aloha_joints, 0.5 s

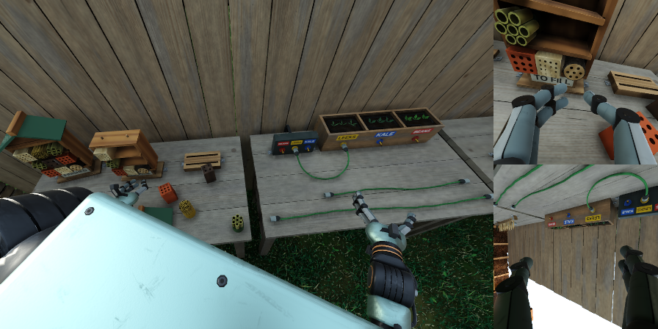R joints -30 4 128 -13 -25 -77, 477 -264 297, 96 -8 -27, 6 100 -7, 126, tips 0 -75 146, 12 74 147, -12 74 147. L joints -49 49 83 -93 -30 -101, 290 621 114, 81 39 -44, 49 -86 15, 23, tips 0 20 146, 12 -21 147, -12 -19 146. Torso joints 931. Base. Camera 116 31 841, 52 22 -83, 40 -92 0
[-0.858, 0.852, 1.453, -1.622, -0.528, -1.764, 0.18, 0.000, 0.020, 0.146, 0.012, -0.021, 0.147, -0.012, -0.019, 0.146, -0.522, 0.066, 2.230, -0.226, -0.432, -1.349, 1.00, 0.000, -0.075, 0.146, 0.012, 0.074, 0.147, -0.012, 0.074, 0.147, 0.931, 0.000, 0.000, 0.000]

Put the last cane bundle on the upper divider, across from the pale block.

[-1.037, 0.813, 1.798, -1.745, -0.624, -1.409, 0.52, 0.000, 0.041, 0.145, 0.012, -0.041, 0.146, -0.012, -0.041, 0.146, -0.522, 0.066, 2.231, -0.225, -0.432, -1.350, 1.00, 0.000, -0.075, 0.146, 0.012, 0.074, 0.147, -0.012, 0.074, 0.147, 0.931, 0.000, 0.000, 0.000]
